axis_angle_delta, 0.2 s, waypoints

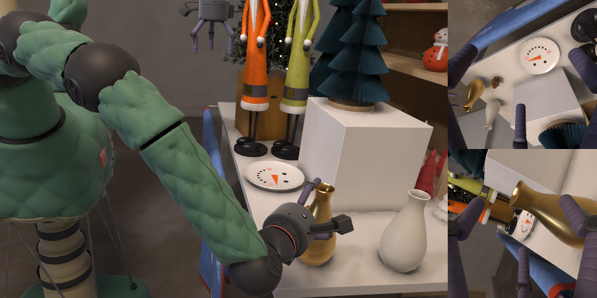R 669 -373 180, 64 77 -5, 65 -58 -50, 88. L 486 90 413, 0 0 -100, 0 100 0, 102. Camera 415 -918 538, 11 91 -40, 99 -10 5

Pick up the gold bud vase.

right position: 0.0 -0.1 0.0; rotation: 0.08 0.74 0.66 0.1
left position: 0.0 0.0 0.0
